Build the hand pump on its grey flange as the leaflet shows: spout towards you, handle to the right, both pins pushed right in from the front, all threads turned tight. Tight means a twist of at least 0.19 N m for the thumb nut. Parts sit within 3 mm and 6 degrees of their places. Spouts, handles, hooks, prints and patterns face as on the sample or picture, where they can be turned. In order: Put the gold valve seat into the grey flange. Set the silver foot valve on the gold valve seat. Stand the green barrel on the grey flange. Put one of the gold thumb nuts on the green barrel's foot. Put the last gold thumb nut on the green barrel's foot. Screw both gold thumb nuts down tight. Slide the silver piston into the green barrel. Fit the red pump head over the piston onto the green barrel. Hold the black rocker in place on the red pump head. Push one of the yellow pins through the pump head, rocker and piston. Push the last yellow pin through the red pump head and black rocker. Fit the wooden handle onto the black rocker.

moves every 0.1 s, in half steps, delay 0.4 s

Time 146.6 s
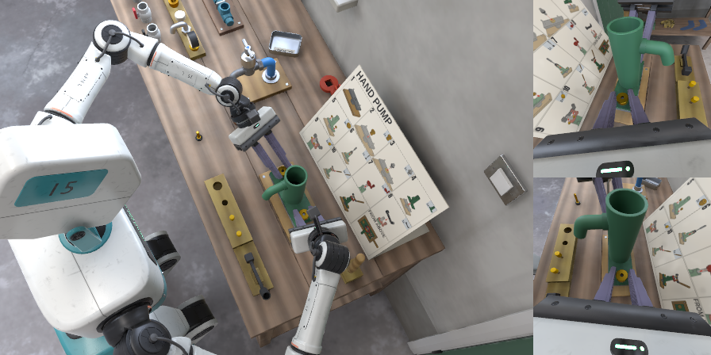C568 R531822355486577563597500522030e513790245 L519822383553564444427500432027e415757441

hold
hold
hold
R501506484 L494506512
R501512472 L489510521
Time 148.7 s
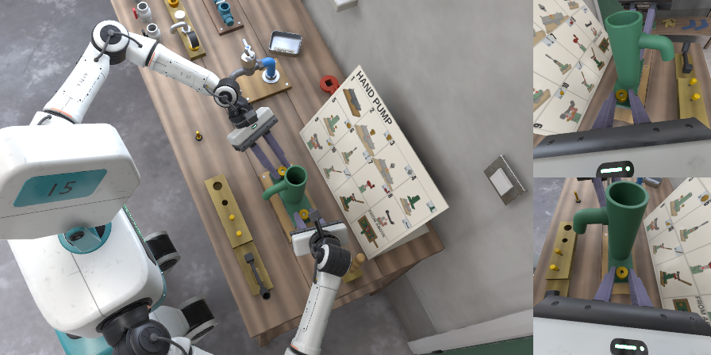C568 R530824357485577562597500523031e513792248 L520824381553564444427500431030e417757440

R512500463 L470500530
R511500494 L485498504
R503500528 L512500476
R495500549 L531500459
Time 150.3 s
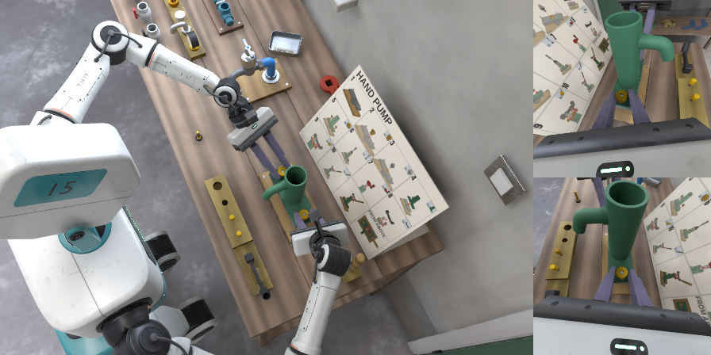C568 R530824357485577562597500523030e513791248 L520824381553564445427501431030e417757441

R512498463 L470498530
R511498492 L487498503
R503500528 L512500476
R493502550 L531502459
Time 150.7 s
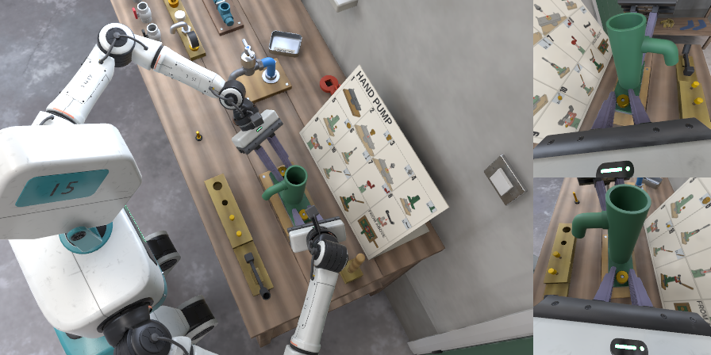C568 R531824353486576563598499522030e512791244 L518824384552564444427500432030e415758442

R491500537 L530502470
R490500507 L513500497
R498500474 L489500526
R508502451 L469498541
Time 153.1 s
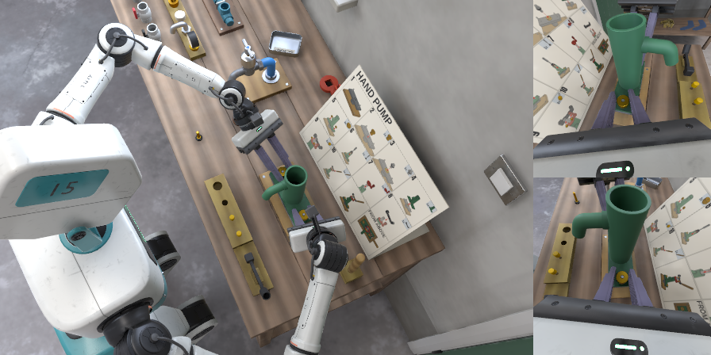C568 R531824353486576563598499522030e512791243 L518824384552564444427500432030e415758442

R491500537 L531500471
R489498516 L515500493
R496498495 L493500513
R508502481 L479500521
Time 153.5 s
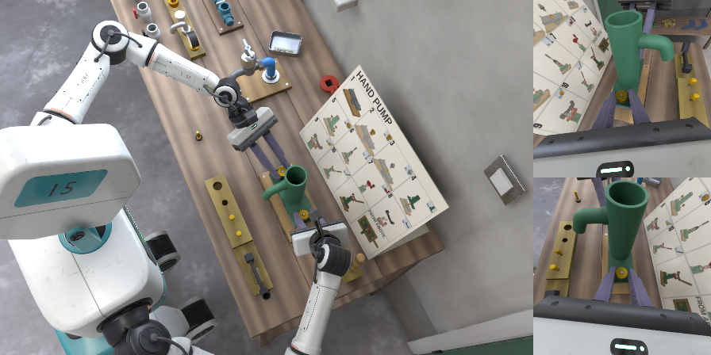C568 R530824356485577562597501523030e513792247 L520824381553564445427500431030e417757440

R508500481 L482500516
hold
hold
R500502500
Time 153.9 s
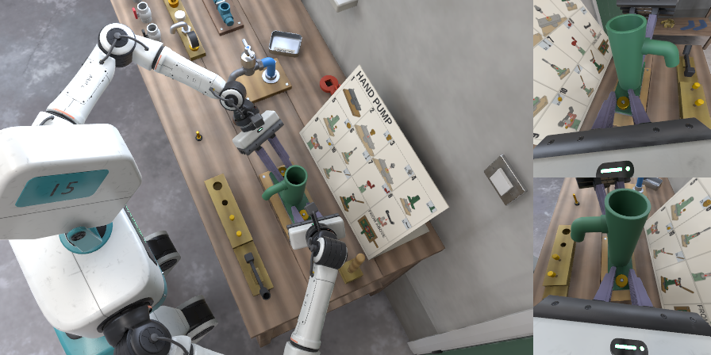C568 R530824356486577563597500523030e513792247 L520824382552564444427500432029e416758441

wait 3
L494500512
L489500521
L487500513
R500500497 L492500499
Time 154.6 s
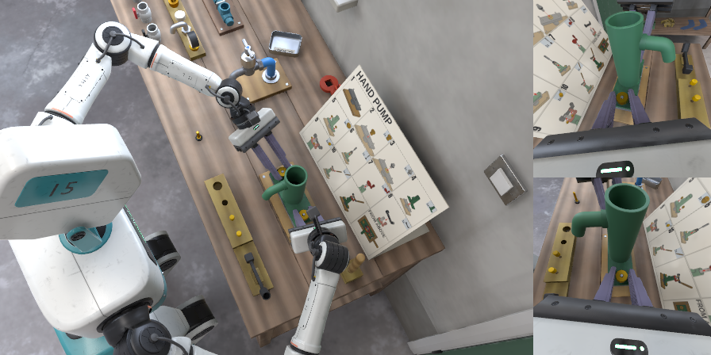C568 R531824356486577563597500522030e513792246 L519824383552564444427500432029e415758441

R499500483 L512500473
R501500472 L531500459
R509500478 L530500470
R511500494 L516500495
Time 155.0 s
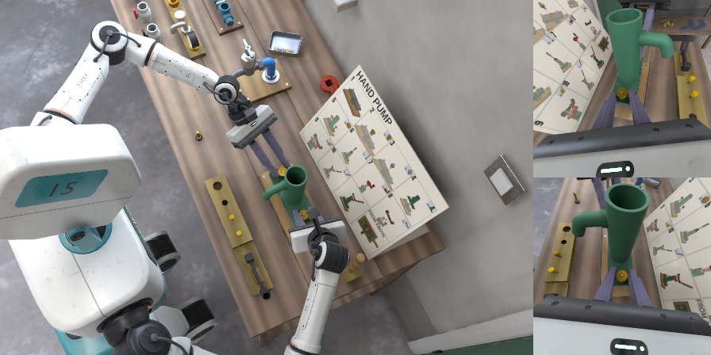C568 R530824356486577563597500523030e513792246 L517824385553564444427500432029e412758442

R503498528 L490500523
R493500550 L469500541
R490500540 L470500530
R488500514 L484502505e486490505
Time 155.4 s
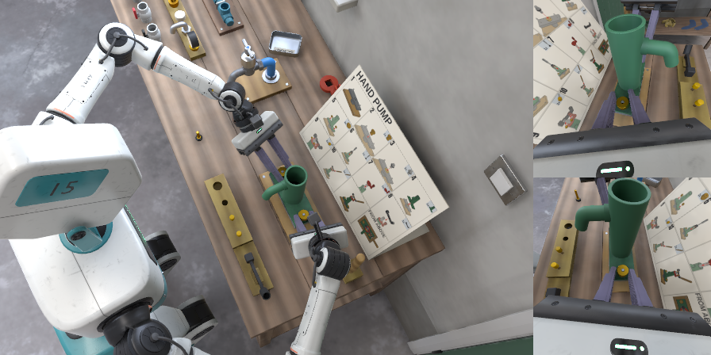C568 R532824351486577563597500523030e512791243 L522824380553564444427500432029e418758440

R496500475 L510500477
R510500450 L531498459
R514500459 L530500470
R513500487 L515500493
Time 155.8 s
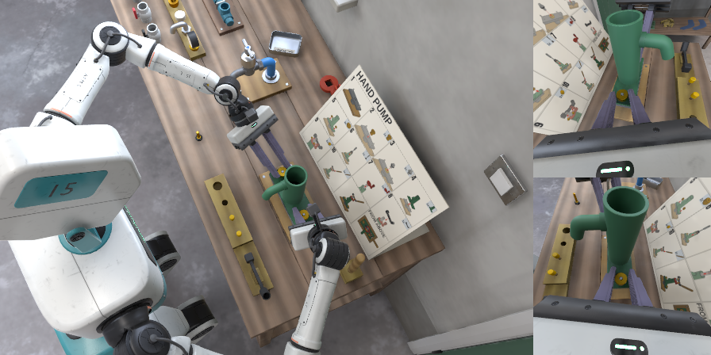C568 R530824358485577562597500523030e513792248 L517824385553564444427500431029e413758442

R502500516 L495500514
R492500529 L479500521
R493500523 L482500516
R496500511 L492500506
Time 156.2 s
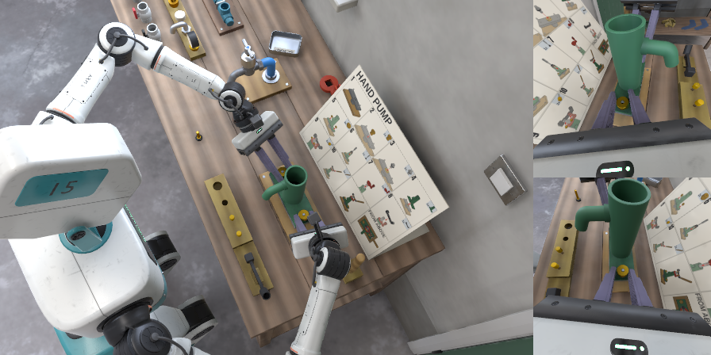C568 R532824351486576563597500523030e512791243 L522824380553565445427500432029e419757440

R501500502
R500500500500500500487 L500500500498500501488
hold
hold
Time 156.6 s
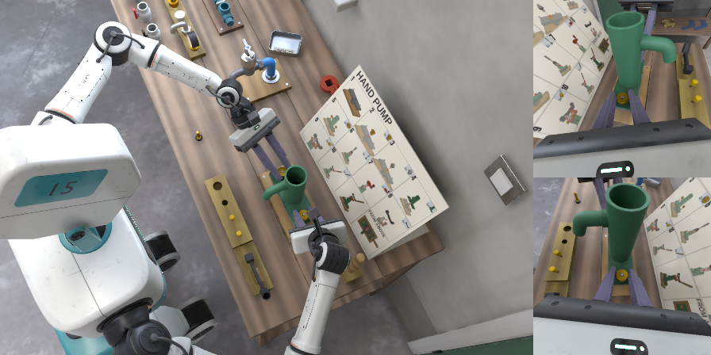C568 R530824356486577562597500523030e513791246 L519824383553564444427500432029e415758441

hold
R501500502500502500500 L502500499502504499500
R503500500500516500500 L502500499502516499500
R503500500500532500500 L499500498502530499500
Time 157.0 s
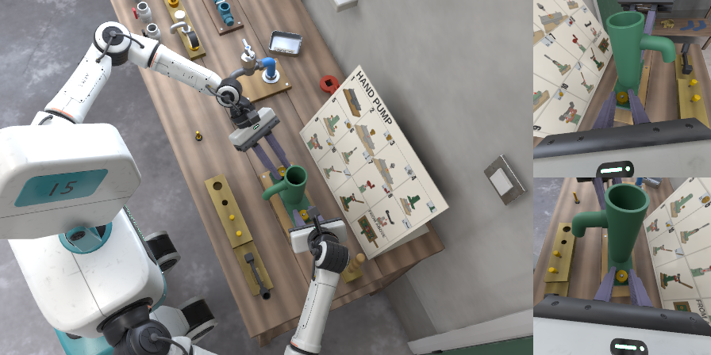C568 R530824356485577562597500523027e513791246 L519824383552564444427499432028e415758441

R503500500500540500500 L499500498500538500500
R504500499500540500500 L499500498500540500500
R504500499500540500500 L499500498499540498500
R504500499502538499500 L499500498499538498500
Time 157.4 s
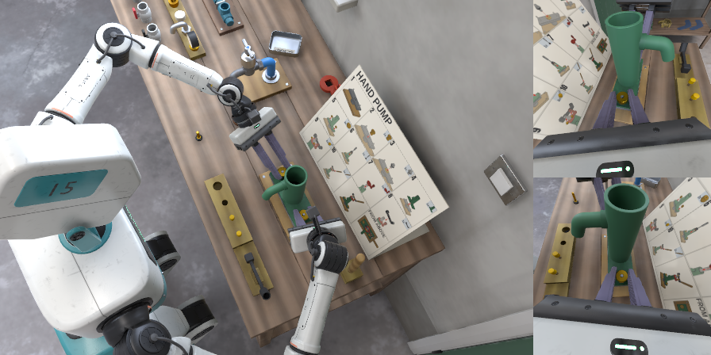C568 R531824356490577563599500515027e512791244 L519824383548564440422499437027e417762440

R503500500502524499500 L499500498500524500500
L499500498502510499500
R501500502500506500500
hold
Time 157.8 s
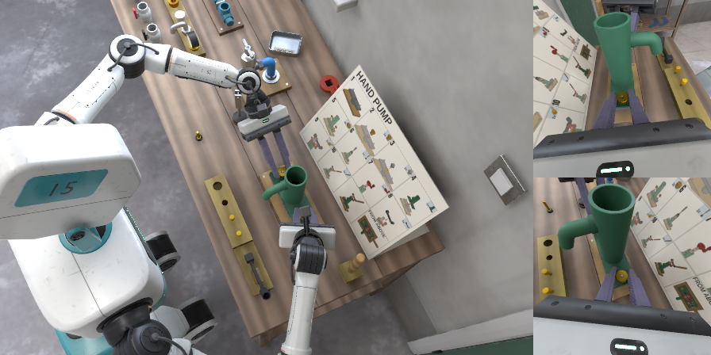C568 R531824356508577564599500487027e511792242 L518824383529564429408499462028e427767434

hold
R502500499500506500510 L500500500502502499510
L500500500502502499509
hold
hold
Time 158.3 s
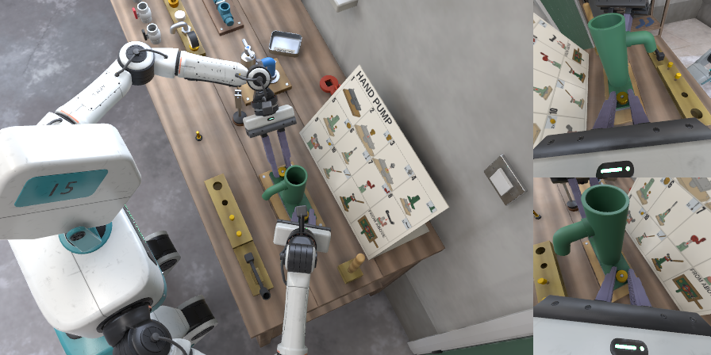C568 R531824356512576563598500481027e511792242 L518824382524564427405499468027e428767433

hold
R498500501
hold
hold
hold
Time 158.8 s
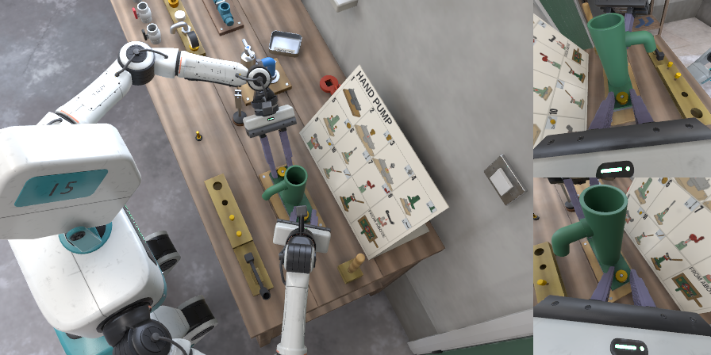C568 R532824355513576563598500479037e510792241 L518824382524564427405500469036e428767433

L502500499500484500494
L503500500498468501500
L500500503500462500500e451478532
L502500503500462500500
L503500500500462500500
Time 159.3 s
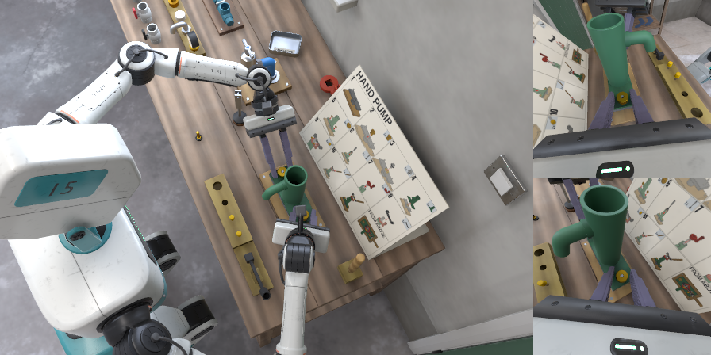C568 R531824356514576563598500479037e510793242 L519824382525564428406500467036e426766435

L501500502500466500500
L501498502499478498500
hold
hold
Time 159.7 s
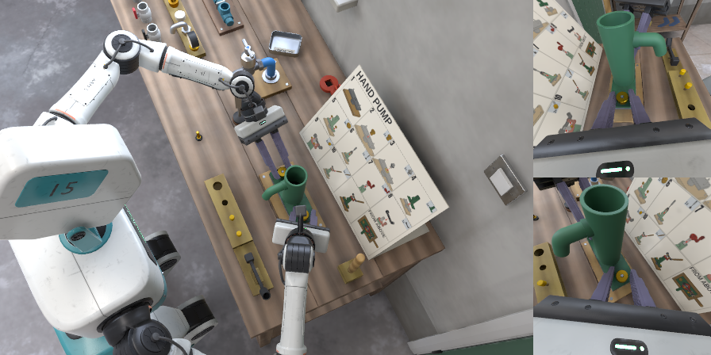C568 R531824356514576563598500479037e511793242 L519824383544564438419500442030e417761440

L500500500500502500487
hold
hold
hold
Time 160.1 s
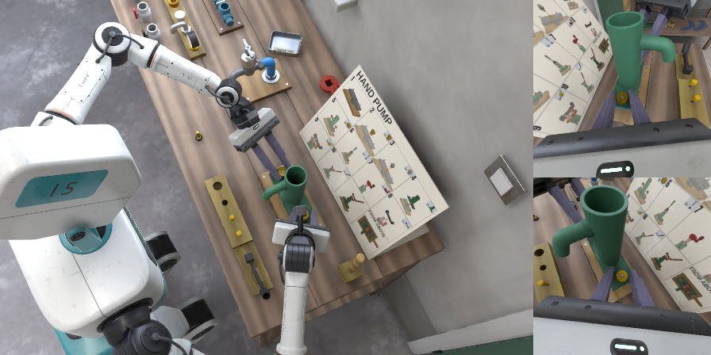C568 R531824356514576563598500479037e511793242 L519824383553564444427500431030e415759441

L500500500500502500500
L500500500501516502500
L499500498501532502500
L499500498500540500500
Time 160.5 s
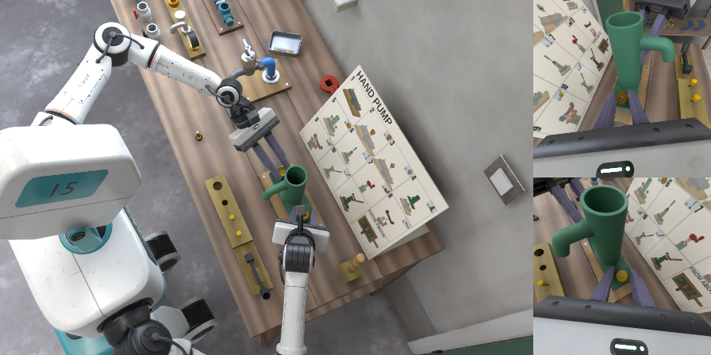C568 R531824356514576563598500479037e511793242 L519824383552564444427500432027e415759441

L499500498500542500500
L497500500499542498500
L497500500499540498500
L497500500500528500500
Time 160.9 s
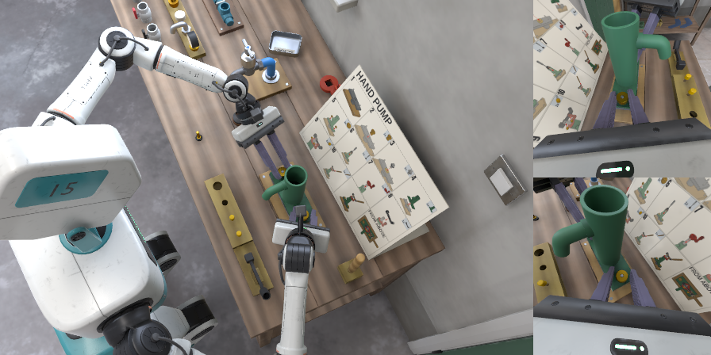C568 R531824356514576563598500479037e511793242 L519824383542564436416500445027e419763439

L500500500502514499500
hold
L498500501
hold
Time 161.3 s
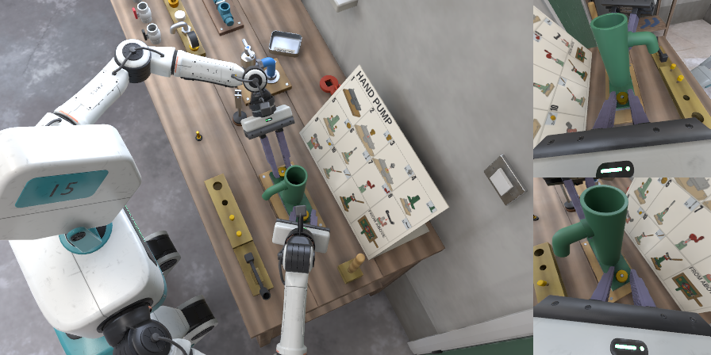C568 R531824356514576563598500479037e511793242 L518824382526564427406499466027e427767434

L498500501502506499510
L500500500500506497509
hold
hold
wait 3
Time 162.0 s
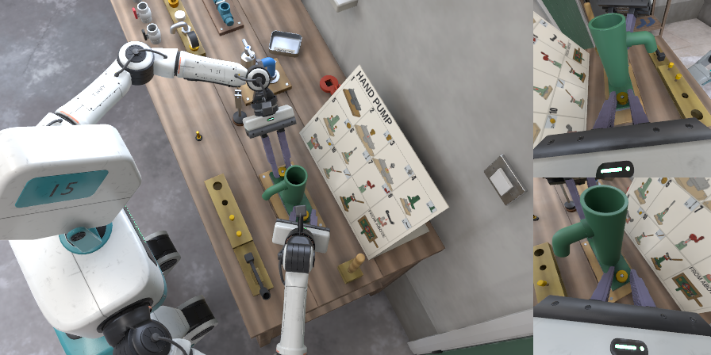C568 R531824356514576563598500479037e511793242 L518824382525564427406499467027e428767434

L500500500500500500500
hold
hold
R500484493 L496484511e498484504
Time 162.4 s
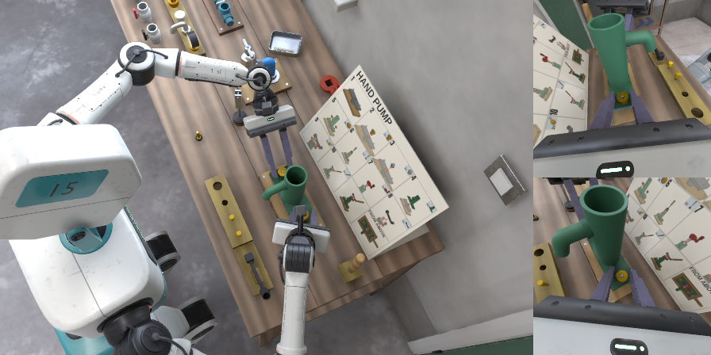C568 R531824356514576563598500479037e511793242 L518824382524564427405500469036e428767433

R496466485 L490466523500500500539
R483444481 L479448541
R468430481500498500510 L470438556
R457418487 L460432566
R450416493502498499500 L452432569
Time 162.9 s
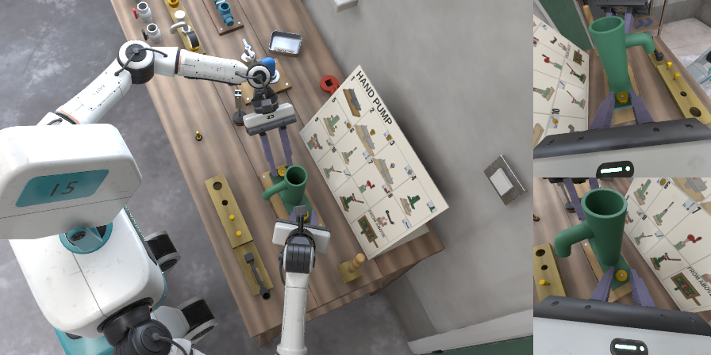C568 R531820354514576563598500479037e511791240 L517820385524564427405500469036e427765434

R444416502503496500500 L452432572
R441422515503496500500 L452434572
R441436538504496499500 L452436572
R441450561507494500500 L452434572e472466509
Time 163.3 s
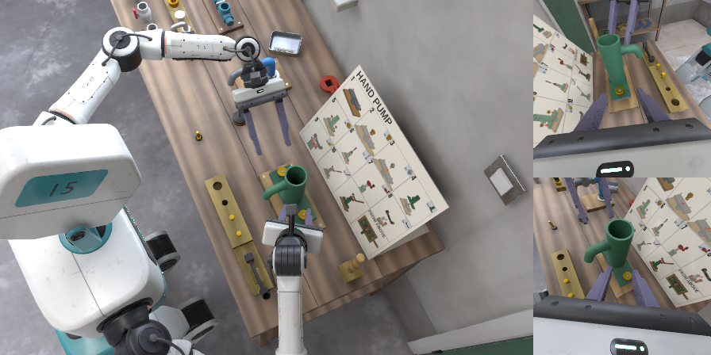C568 R522803351514576564598499480047e513785240 L509806399525564427405501469075e418758440

R444468578507492500500 L452434572
R452484589507494500500 L453436571
R459492594507494500500 L456442564
R463494596507496500500 L462450556
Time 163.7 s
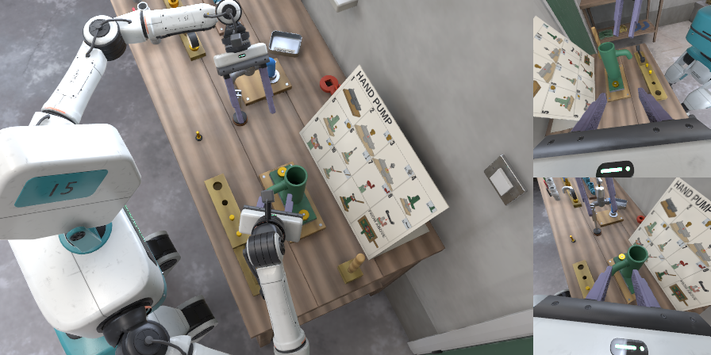C568 R509789359512573567599500483047e518781253 L498791415524564427405500469075e410752443

R466496597504496499500 L473462541
R467498598504496499500 L482476526
R470500599 L491490512
R471502597506498501500
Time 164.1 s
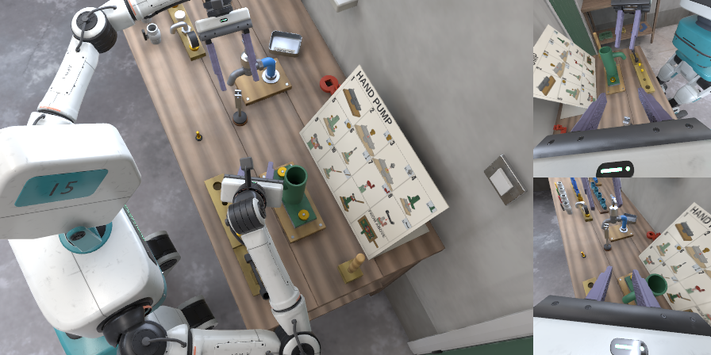C568 R500786379509570571599500487047e520780274 L489778429525564427405501469075e407747444

R474506598507496500500 L500500500
R477512598
R484520598506496498500
R489530594507496500500
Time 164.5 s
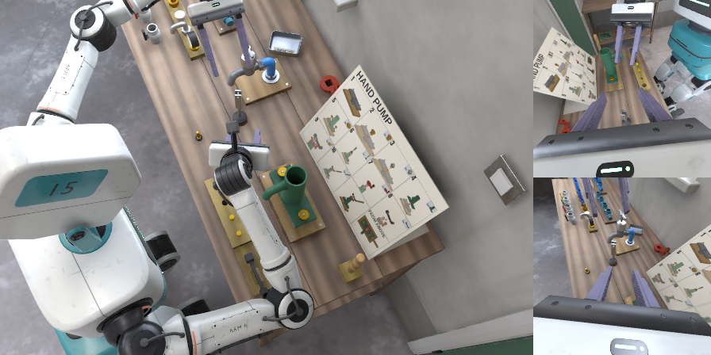C568 R492786401508569572599500490047e516778294 L486775432524564427405500469075e407746443

R495540579507496500500
R499544561
R502538539
R503530520
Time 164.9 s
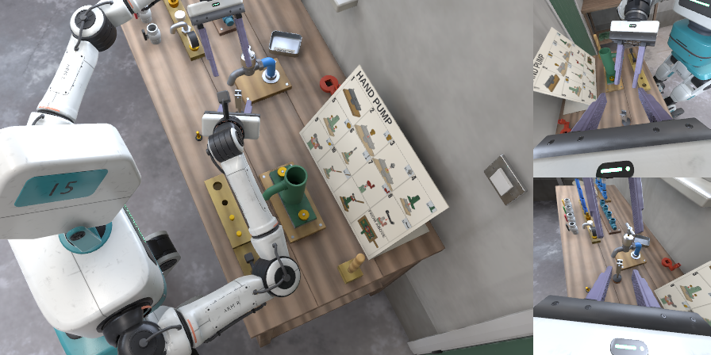C568 R488790422506566575600500493047e508778308 L486775433524564427405500469075e407746443

R503516508
hold
hold
hold
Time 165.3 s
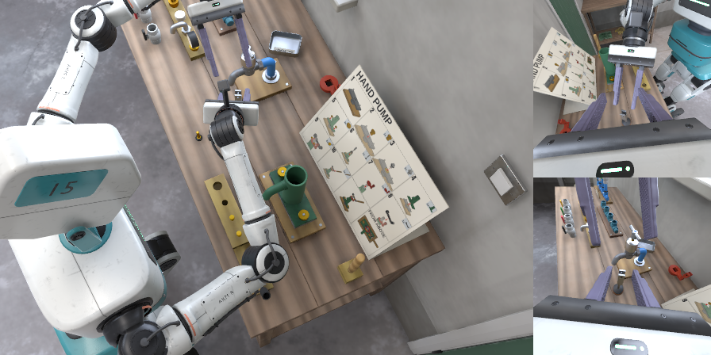C568 R488798432505565576600500494047e504781313 L486775433524564427405500469075e407746443

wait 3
R501512504
R503522510
R503528513501498502500
R501530514
